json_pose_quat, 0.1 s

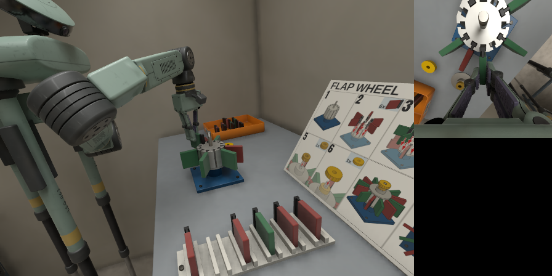R 529 -39 136, 0 -1 -100, -87 -50 0, 11. Base. Camera 464 -685 349, 16 93 -34, 97 -22 -14
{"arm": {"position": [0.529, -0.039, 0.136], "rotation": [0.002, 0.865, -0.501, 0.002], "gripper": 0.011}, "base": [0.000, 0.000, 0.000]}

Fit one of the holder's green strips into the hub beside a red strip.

{"arm": {"position": [0.529, -0.039, 0.130], "gripper": 0.000}}
